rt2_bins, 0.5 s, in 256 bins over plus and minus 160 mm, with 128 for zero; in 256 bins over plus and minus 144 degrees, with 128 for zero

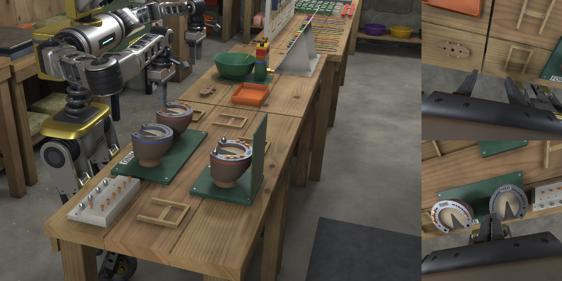R 342 -107 1070, 0 -1 -100, -5 -100 1, 5. L 300 390 1063, 0 0 -100, -7 -100 0, 60. Base. Camera 864 -1457 1653, -23 87 -44, 96 27 2

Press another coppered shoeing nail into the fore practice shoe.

0 141 192 116 128 128 128 255 128 128 128 128 128 128 117 128 128 128
